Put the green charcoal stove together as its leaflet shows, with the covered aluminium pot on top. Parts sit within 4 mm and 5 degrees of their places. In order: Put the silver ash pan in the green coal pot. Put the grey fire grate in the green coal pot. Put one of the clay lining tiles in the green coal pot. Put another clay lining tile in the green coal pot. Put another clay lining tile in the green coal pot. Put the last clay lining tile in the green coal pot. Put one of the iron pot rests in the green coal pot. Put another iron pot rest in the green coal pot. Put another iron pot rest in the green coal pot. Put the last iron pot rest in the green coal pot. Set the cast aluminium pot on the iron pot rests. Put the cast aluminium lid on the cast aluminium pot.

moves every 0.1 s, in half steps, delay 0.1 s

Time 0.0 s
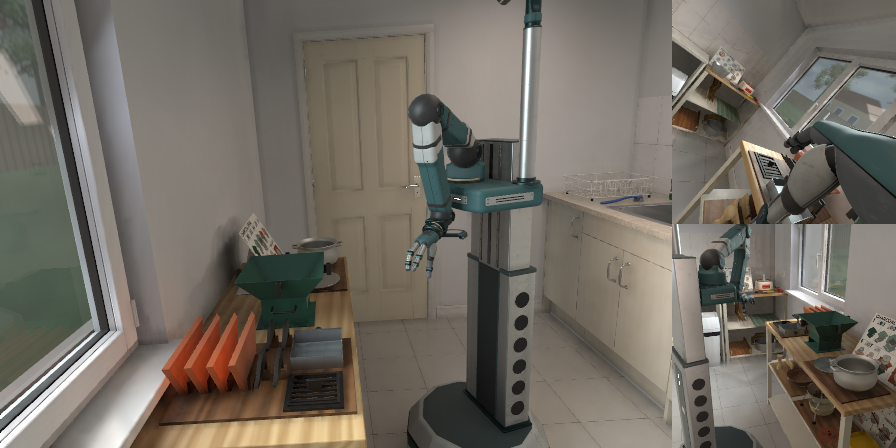C514 R558611548473588460444452432096t515488623i521606624m504606625e567495567

hold
R500504500
R500512500e500512500
R500526500e501526502
R500538500e501538502
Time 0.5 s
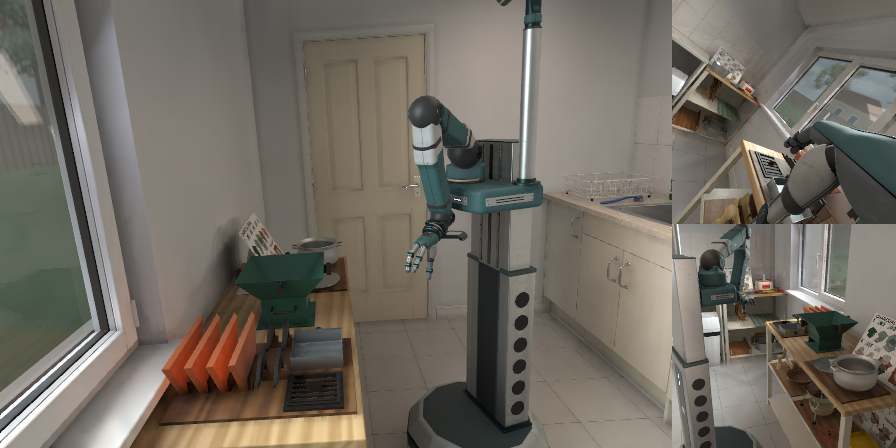C514 R558612548473588460444452432096t515488623i521606624m504606625e567496567

R500548500e499550498
R500554500e496556495
R500550500e497552497
R500544500e499544498
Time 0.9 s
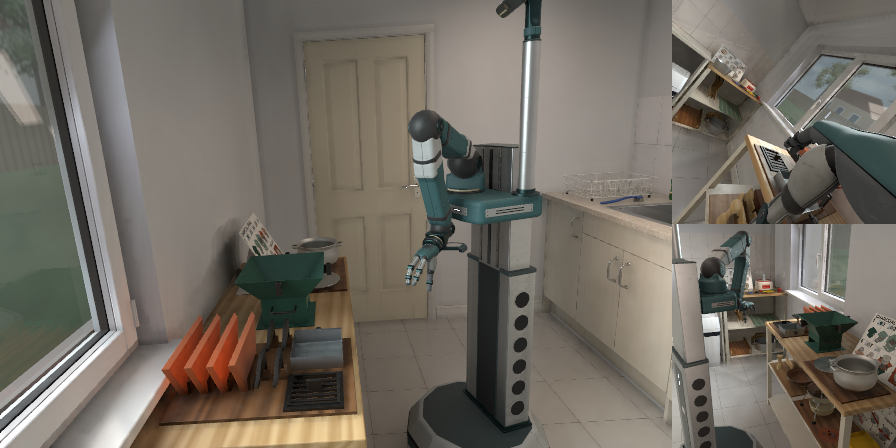C514 R558624548473588460444452432096t515488623i521606624m504606625e566508566

R501538502e501540502
R501542502e500544500
R500542500e500542500
R499542498e500542500
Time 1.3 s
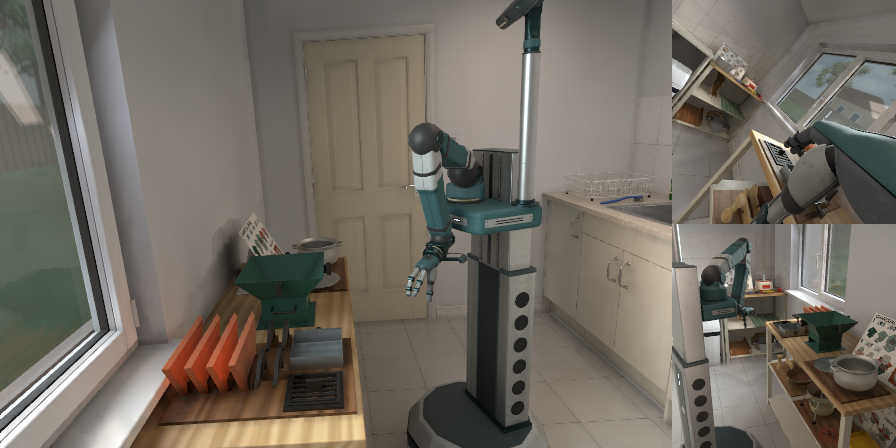C514 R558632548473588460445452432096t515488623i521606624m504606625e566515566

R500540500e500540500
R500540500e500540500
R498540501e501538502
R498540501e501540502
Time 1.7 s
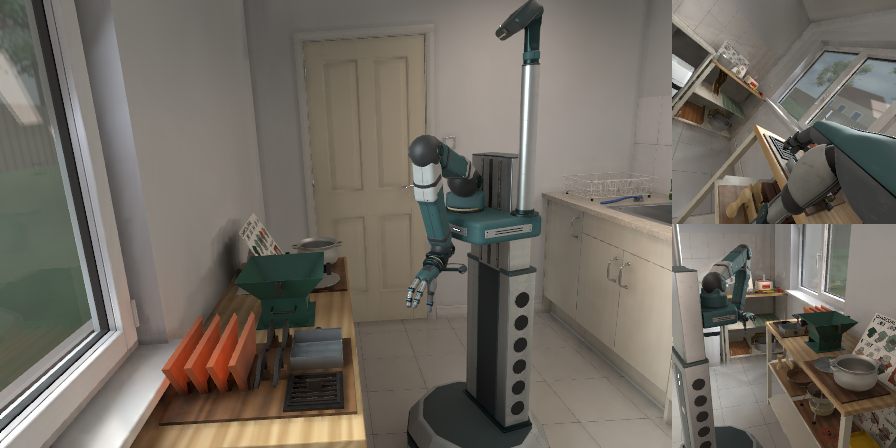C514 R558640548473588460445452432096t515488623i521606624m504606625e566524566

R501542502e500542500
R500540500e500540500
R500532500e503532503
R500520500e504518505
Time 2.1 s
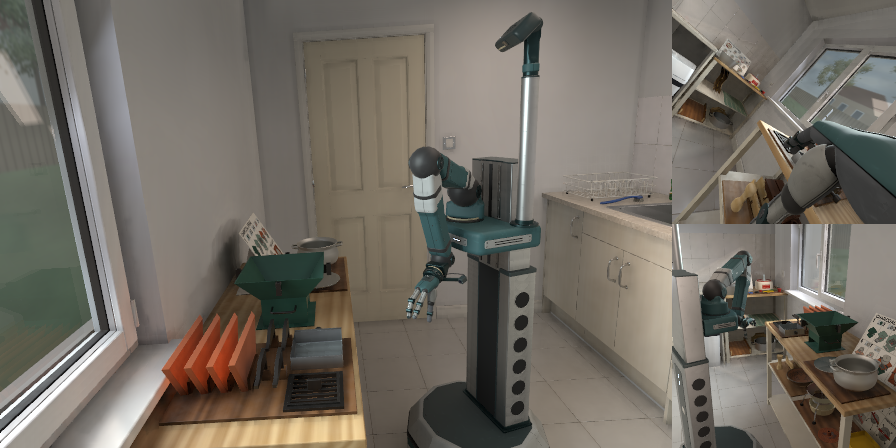C514 R558649548473588460444452432096t515488623i521606624m504606625e566532566

hold
hold
hold
hold
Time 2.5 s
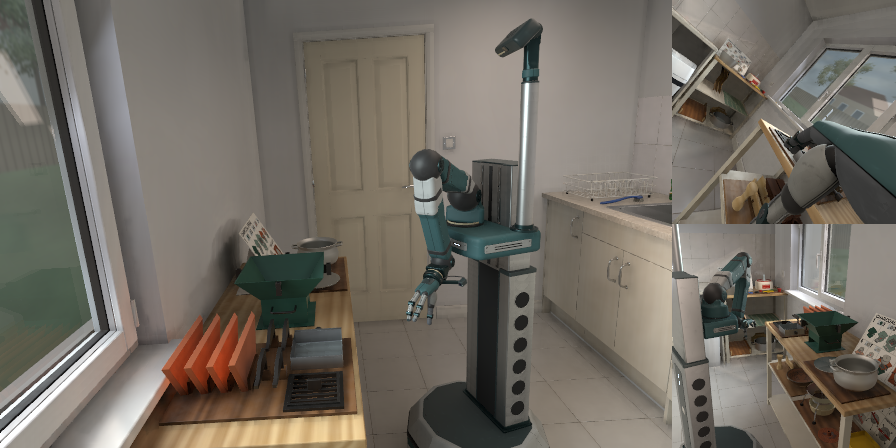C514 R558650548473588460445452432096t515488623i521606624m504606625e567534567

hold
R493500490t500509501i500491501m500491500
R484500479t500512501i500488501m500488500
R482500475t500513501i500486501m500488500
R485500478t500512500i500489500m500488500
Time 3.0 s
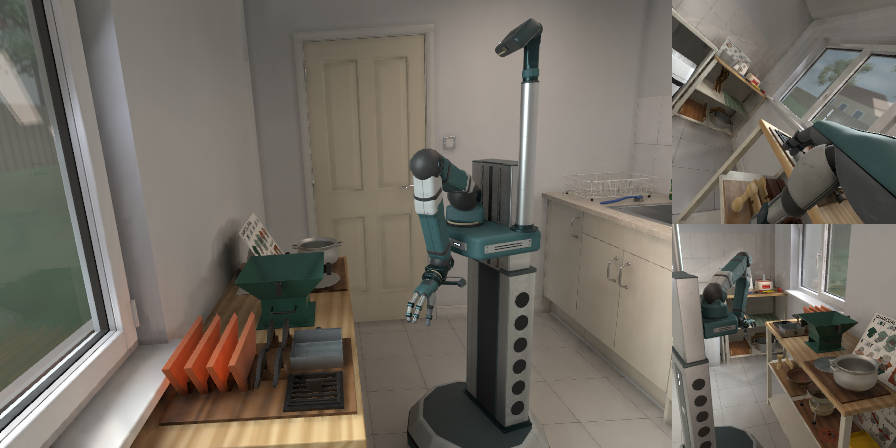C514 R556650545473588460445452432083t515498624i521595626m504597625e567533567

R491498486t500512500i500489500m500488500
Rt500511500i500490500m500488500
Rt500508500i500496500m500498500
Rt500503500i500497500m500496500
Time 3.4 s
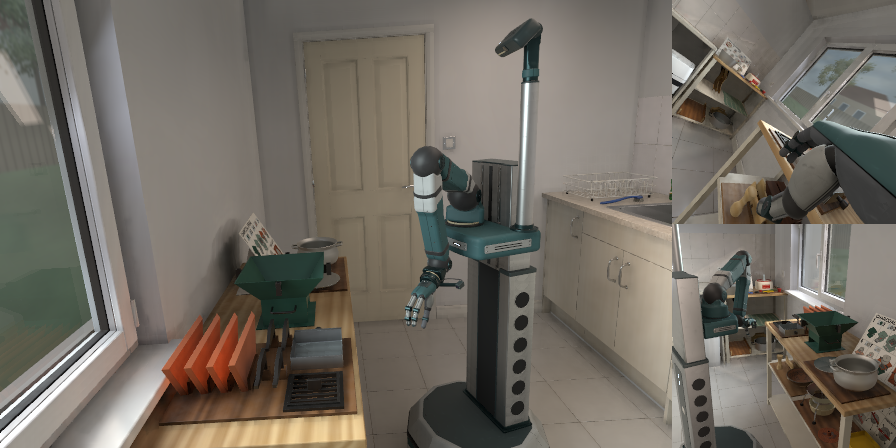C514 R554650543473588460445452432059t515510624i521583626m504584625e568532568

Rt500508499i500494499m500497499
Rt500501500i500499500m500497500 B501500504
Rt500509499i500494499m500497499 B504500512
Rt500497500i500502500m500500501 B507500522
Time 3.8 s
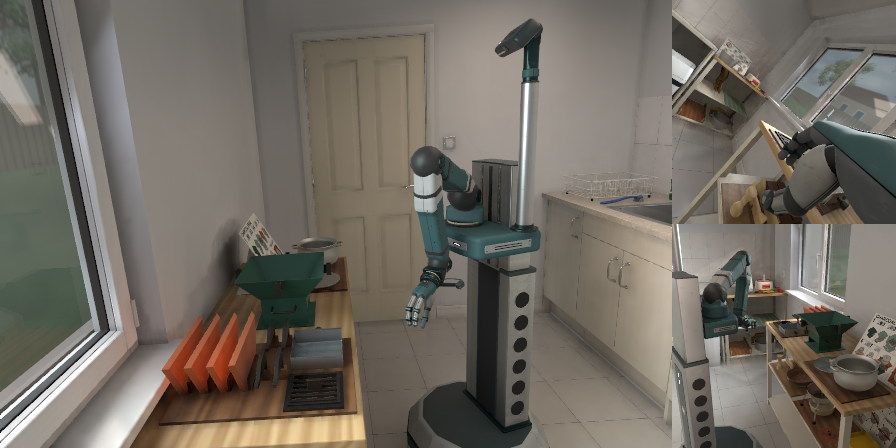C514 R555650542474588460445452432048t515516624i521579625m504580625e568532568

B511500531
B513500539
B516501547
R502500499 B518501554
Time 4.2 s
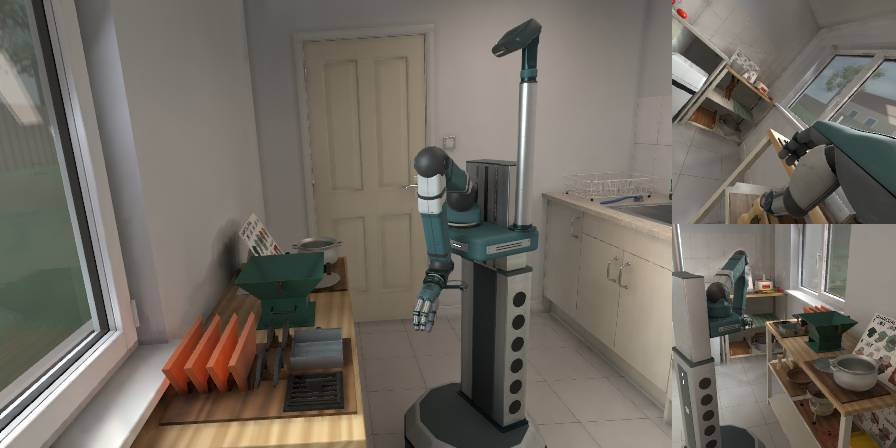C514 R560650533478588457453452426051t515514624i521580625m504581626e571532559

B521501560
R500502500500500500500 B523501566
B525502573
R501500497 B526502578
